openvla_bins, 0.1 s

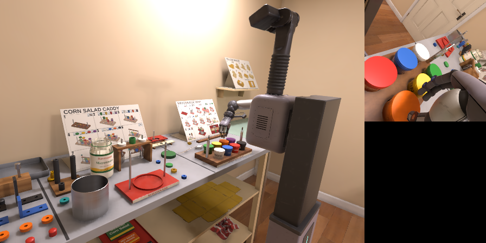R 261 86 1266, -6 97 23, -63 14 -76, 28, tips 12 19 104, 19 60 105, 5 60 105, -8 34 55. Base. Camera 1317, 6 -97 -23

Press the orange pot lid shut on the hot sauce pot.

128 130 128 128 133 129 95 128 128 128 128 128 128 128 128 128 128 128 128 128 128 128
